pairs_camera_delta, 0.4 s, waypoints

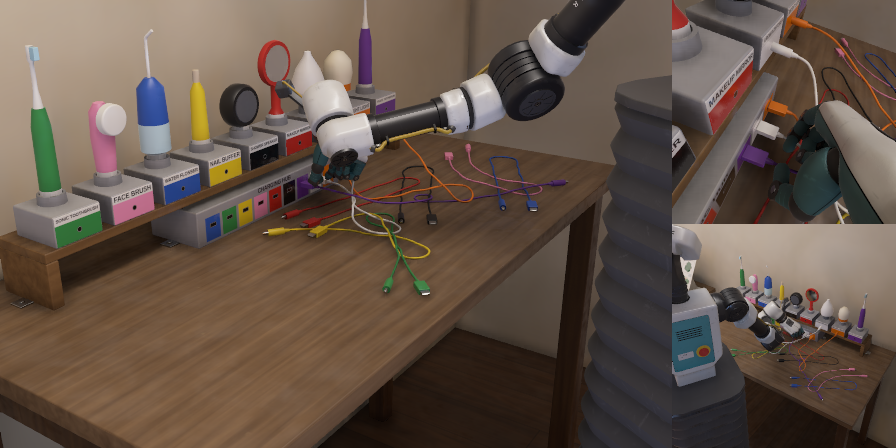R -23 -74 1493, -31 77 56, 58 -31 75, 5, tips 18 33 106, 18 62 108, 7 43 72, -10 40 66, -22 39 58. Base. Camera 533, -1 -93 -38

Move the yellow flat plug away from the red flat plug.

position x=+22 y=-19 z=-45 rotation rx=-1.0 ry=-14.9 rz=-7.1 grip=+11 thumb thumb_x=+0 thumb_y=-8 thumb_z=+1 index index_x=-1 index_y=+6 index_z=+0 middle middle_x=+0 middle_y=+0 middle_z=+2 ring ring_x=+0 ring_y=+0 ring_z=+0 little little_x=+0 little_y=+0 little_z=+0 | base forward=+0 left=+0 turn_left=+0.0
